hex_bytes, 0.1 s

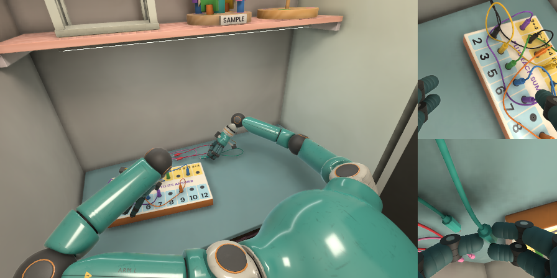R -25 673 897, -64 73 -23, 12 -20 -97, 5, tips 0 -13 130, 12 12 132, -12 7 130. L -256 541 515, -48 83 30, 23 -21 95, 107, tips 0 63 146, 12 -62 147, -12 -61 147. Base. Camera 716, -2 54 84, 100 4 0

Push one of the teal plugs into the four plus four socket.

800800800800800800F9A8007EE808800800800800800800800800800800800800254800800800800800800800800800800800800
